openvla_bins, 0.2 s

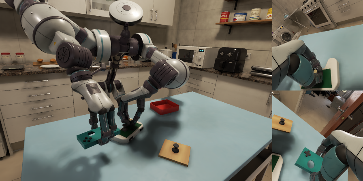R -113 133 473, -5 95 32, 66 27 -70, 51, tips 21 19 153, 29 90 154, 5 91 155. L -24 132 655, -9 97 22, 98 12 -15, 4, tips 22 -44 153, 30 -69 154, 5 -68 154. Camera 383, 5 -95 -32

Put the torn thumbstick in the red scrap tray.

128 128 128 128 128 128 78 128 128 128 128 128 128 128 128 128 130 112 124 128 128 128 0 127 132 129 128 126 128 129 127 129
